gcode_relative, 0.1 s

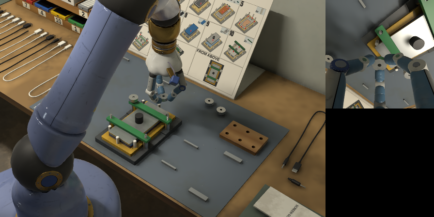R 487 55 92, 1 0 -100, -42 91 -1, 20, tips 0 -18 146, 16 8 146, -15 9 146. Base. Camera -268 -530 865, 60 47 -65, 63 -78 2

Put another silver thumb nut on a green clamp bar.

G91 G1 X-19.3 Y-6.0 Z4.1 A0.1 B0.1 C10.6 S4.9
M100 (index) -0.6 1.3 0.0
